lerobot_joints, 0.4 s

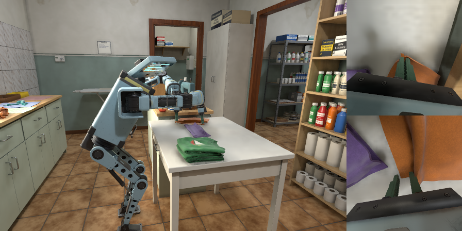R joints 121 0 -93 57 80 -84 -102, 634 11 846, 18 -6 -98, 33 94 0, 27. L joints 147 26 -121 117 -78 64 66, 436 106 852, 1 0 -100, 26 96 1, 3. Torso joints 341. Base. Camera 28 -1446 1291, 23 94 -25, 97 -24 1
{"right_j1.pos": 120.8, "right_j2.pos": -0.4, "right_j3.pos": -93.4, "right_j4.pos": 57.5, "right_j5.pos": 80.3, "right_j6.pos": -84.3, "right_j7.pos": -102.0, "right_grip.pos": 24, "left_j1.pos": 146.7, "left_j2.pos": 26.2, "left_j3.pos": -121.0, "left_j4.pos": 116.7, "left_j5.pos": -77.6, "left_j6.pos": 63.7, "left_j7.pos": 66.3, "left_grip.pos": 3, "t1.pos": 341.2, "forward.pos": 0.0, "left.pos": 0.0, "turn_left.pos": 0.0}

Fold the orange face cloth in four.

{"right_j1.pos": 120.3, "right_j2.pos": -2.5, "right_j3.pos": -93.3, "right_j4.pos": 54.5, "right_j5.pos": 80.0, "right_j6.pos": -84.0, "right_j7.pos": -102.9, "right_grip.pos": 24, "left_j1.pos": 146.8, "left_j2.pos": 26.2, "left_j3.pos": -121.0, "left_j4.pos": 116.9, "left_j5.pos": -77.6, "left_j6.pos": 63.7, "left_j7.pos": 66.4, "left_grip.pos": 0, "t1.pos": 341.2, "forward.pos": 0.0, "left.pos": -0.1, "turn_left.pos": 0.0}
